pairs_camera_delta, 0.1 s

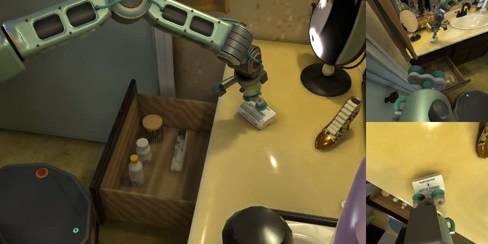R 197 -57 1360, 26 53 81, 62 55 -56, 40. L -259 -437 1383, 80 59 14, -56 80 -21, 40. Camera 1803, -3 -67 -74

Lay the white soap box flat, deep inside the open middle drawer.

R: position x=+6 y=+9 z=+11 rotation rx=-1.3 ry=-1.1 rz=+1.8 grip=-40 | L: position x=+0 y=+0 z=+0
